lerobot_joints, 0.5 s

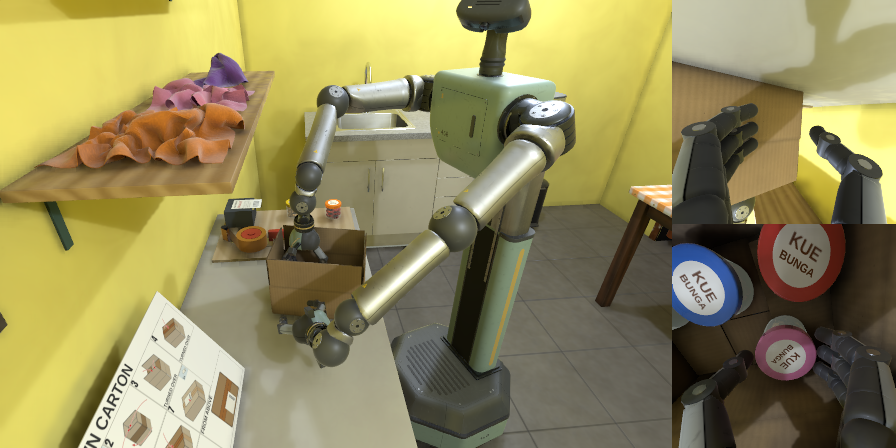R joints 94 6 -128 71 -55 14 -162, 595 -62 71, 1 0 -100, 77 -63 0, 74, tips 0 -45 145, 23 43 147, 0 47 147, -23 42 146. L joints 64 18 -106 19 -20 74 -48, 683 135 75, 4 -91 -42, 100 4 0, 59, tips 0 39 145, 23 -38 147, 0 -38 147, -23 -38 147. Torso joints 830. Base. Camera 870 862 786, -33 -80 -50, -92 38 -1
{"right_j1.pos": 93.6, "right_j2.pos": 5.6, "right_j3.pos": -127.7, "right_j4.pos": 70.8, "right_j5.pos": -54.9, "right_j6.pos": 14.4, "right_j7.pos": -161.9, "right_grip.pos": 59, "right_thumb_x.pos": 0.0, "right_thumb_y.pos": -45.3, "right_thumb_z.pos": 144.9, "right_index_x.pos": 23.0, "right_index_y.pos": 43.2, "right_index_z.pos": 146.8, "right_middle_x.pos": 0.0, "right_middle_y.pos": 46.5, "right_middle_z.pos": 147.0, "right_ring_x.pos": -23.0, "right_ring_y.pos": 42.3, "right_ring_z.pos": 146.2, "left_j1.pos": 64.5, "left_j2.pos": 17.8, "left_j3.pos": -105.8, "left_j4.pos": 19.1, "left_j5.pos": -19.6, "left_j6.pos": 74.1, "left_j7.pos": -48.1, "left_grip.pos": 47, "left_thumb_x.pos": 0.0, "left_thumb_y.pos": 39.2, "left_thumb_z.pos": 144.8, "left_index_x.pos": 23.0, "left_index_y.pos": -37.9, "left_index_z.pos": 146.6, "left_middle_x.pos": 0.0, "left_middle_y.pos": -37.9, "left_middle_z.pos": 146.8, "left_ring_x.pos": -23.0, "left_ring_y.pos": -38.5, "left_ring_z.pos": 146.6, "t1.pos": 830.4, "forward.pos": 0.0, "left.pos": 0.0, "turn_left.pos": 0.0}

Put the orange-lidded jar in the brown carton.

{"right_j1.pos": 99.7, "right_j2.pos": 7.6, "right_j3.pos": -125.3, "right_j4.pos": 76.0, "right_j5.pos": -58.5, "right_j6.pos": 16.6, "right_j7.pos": -160.5, "right_grip.pos": 57, "right_thumb_x.pos": 0.0, "right_thumb_y.pos": -45.7, "right_thumb_z.pos": 144.9, "right_index_x.pos": 23.0, "right_index_y.pos": 43.8, "right_index_z.pos": 146.7, "right_middle_x.pos": 0.0, "right_middle_y.pos": 43.5, "right_middle_z.pos": 147.0, "right_ring_x.pos": -23.0, "right_ring_y.pos": 43.1, "right_ring_z.pos": 146.2, "left_j1.pos": 64.5, "left_j2.pos": 17.9, "left_j3.pos": -105.8, "left_j4.pos": 19.3, "left_j5.pos": -19.7, "left_j6.pos": 74.0, "left_j7.pos": -48.2, "left_grip.pos": 47, "left_thumb_x.pos": 0.0, "left_thumb_y.pos": 39.6, "left_thumb_z.pos": 144.8, "left_index_x.pos": 23.0, "left_index_y.pos": -37.8, "left_index_z.pos": 146.7, "left_middle_x.pos": 0.0, "left_middle_y.pos": -38.2, "left_middle_z.pos": 146.8, "left_ring_x.pos": -23.0, "left_ring_y.pos": -38.4, "left_ring_z.pos": 146.5, "t1.pos": 830.4, "forward.pos": 0.0, "left.pos": 0.0, "turn_left.pos": 0.0}
